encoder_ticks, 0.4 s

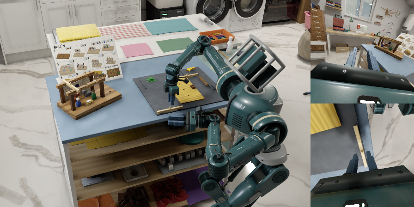R joints -29 118 33 120 -69 78 -147, 373 -312 76, 1 0 -100, -16 99 -1, 26. L joints 84 28 -90 137 -7 -94 -93, 455 13 186, 97 -26 0, -26 -97 -1, 30. Torso joints 314. Base. Camera 811 1392 1225, -16 -82 -55, -98 20 0
1713,3393,2425,3411,1264,2941,378,26,3001,2366,1020,3605,1974,981,996,30,314,0,0,2048

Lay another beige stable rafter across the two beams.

1699,3396,2419,3406,1254,2927,375,26,3001,2367,1020,3605,1973,981,996,30,314,0,0,2048
